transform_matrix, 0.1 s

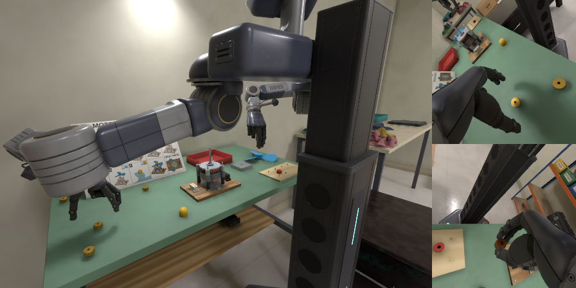R 255 -151 162, -3 1 -100, -80 59 3, 15, tips 15 30 124, 24 59 126, 6 60 125, -10 42 56, -22 42 51. L 313 474 58, 0 0 -100, 21 98 0, 92, tips 15 7 124, 24 -100 125, 6 -100 125, -10 -40 66, -21 -39 59. Base. Camera -312 503 388, 78 -58 -26, -60 -80 -2
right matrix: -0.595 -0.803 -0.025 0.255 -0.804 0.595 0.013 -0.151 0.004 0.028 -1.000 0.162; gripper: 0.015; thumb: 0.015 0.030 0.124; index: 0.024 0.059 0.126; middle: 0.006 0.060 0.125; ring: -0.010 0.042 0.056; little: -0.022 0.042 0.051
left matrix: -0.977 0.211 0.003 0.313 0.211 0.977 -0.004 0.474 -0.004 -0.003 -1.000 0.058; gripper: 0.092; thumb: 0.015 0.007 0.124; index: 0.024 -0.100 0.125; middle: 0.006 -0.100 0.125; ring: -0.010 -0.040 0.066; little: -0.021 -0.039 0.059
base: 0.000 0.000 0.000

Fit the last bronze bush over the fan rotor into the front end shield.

right matrix: -0.616 -0.788 -0.024 0.268 -0.788 0.615 0.021 -0.103 -0.002 0.032 -0.999 0.177; gripper: 0.000; thumb: 0.016 0.042 0.121; index: 0.023 0.054 0.124; middle: 0.006 0.054 0.123; ring: -0.010 0.041 0.057; little: -0.021 0.041 0.051
left matrix: -0.977 0.213 0.002 0.313 0.213 0.977 0.004 0.475 -0.002 0.004 -1.000 0.052; index: 0.024 -0.101 0.125; middle: 0.006 -0.101 0.125; little: -0.021 -0.039 0.060
